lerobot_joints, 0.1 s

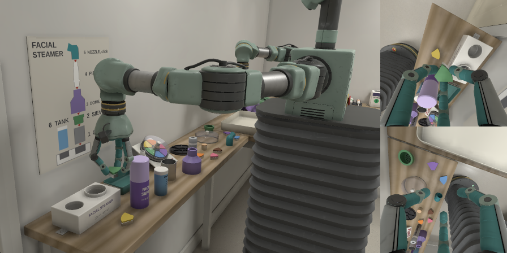R joints 96 64 -89 121 -123 116 30, 403 -313 200, 0 0 -100, -98 19 0, 62, tips 0 -39 146, 34 19 146, -34 19 146. L joints 95 77 -96 83 -123 108 27, 435 569 156, 1 0 -100, 57 82 1, 27, tips 0 21 146, 18 -10 147, -20 -11 147. Torso joints 366. Base. Camera -87 1177 502, 43 -86 -28, -89 -46 4
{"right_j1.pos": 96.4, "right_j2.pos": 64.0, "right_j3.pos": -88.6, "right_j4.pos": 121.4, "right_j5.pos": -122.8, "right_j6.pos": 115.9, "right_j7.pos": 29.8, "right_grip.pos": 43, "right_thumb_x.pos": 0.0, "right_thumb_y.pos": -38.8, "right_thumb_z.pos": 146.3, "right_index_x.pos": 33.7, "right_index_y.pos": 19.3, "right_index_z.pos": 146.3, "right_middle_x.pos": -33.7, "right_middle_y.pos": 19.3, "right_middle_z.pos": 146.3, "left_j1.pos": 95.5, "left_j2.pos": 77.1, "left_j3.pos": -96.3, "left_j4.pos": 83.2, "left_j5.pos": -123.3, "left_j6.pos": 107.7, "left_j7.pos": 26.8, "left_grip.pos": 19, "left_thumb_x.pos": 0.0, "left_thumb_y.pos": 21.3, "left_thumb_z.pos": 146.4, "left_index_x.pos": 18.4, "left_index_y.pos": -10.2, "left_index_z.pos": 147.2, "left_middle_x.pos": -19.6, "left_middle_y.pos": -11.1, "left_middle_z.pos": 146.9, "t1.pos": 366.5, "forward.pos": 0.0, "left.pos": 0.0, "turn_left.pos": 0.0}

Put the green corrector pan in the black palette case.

{"right_j1.pos": 96.3, "right_j2.pos": 64.0, "right_j3.pos": -88.6, "right_j4.pos": 121.4, "right_j5.pos": -122.8, "right_j6.pos": 115.9, "right_j7.pos": 29.8, "right_grip.pos": 43, "right_thumb_x.pos": 0.0, "right_thumb_y.pos": -38.4, "right_thumb_z.pos": 146.4, "right_index_x.pos": 34.1, "right_index_y.pos": 19.4, "right_index_z.pos": 146.2, "right_middle_x.pos": -34.1, "right_middle_y.pos": 19.4, "right_middle_z.pos": 146.2, "left_j1.pos": 98.5, "left_j2.pos": 73.1, "left_j3.pos": -93.9, "left_j4.pos": 91.6, "left_j5.pos": -125.8, "left_j6.pos": 115.6, "left_j7.pos": 40.1, "left_grip.pos": 9, "left_thumb_x.pos": 0.0, "left_thumb_y.pos": 16.3, "left_thumb_z.pos": 144.4, "left_index_x.pos": 10.9, "left_index_y.pos": -6.0, "left_index_z.pos": 144.1, "left_middle_x.pos": -12.2, "left_middle_y.pos": -6.8, "left_middle_z.pos": 143.8, "t1.pos": 366.4, "forward.pos": -0.1, "left.pos": 0.1, "turn_left.pos": 0.0}
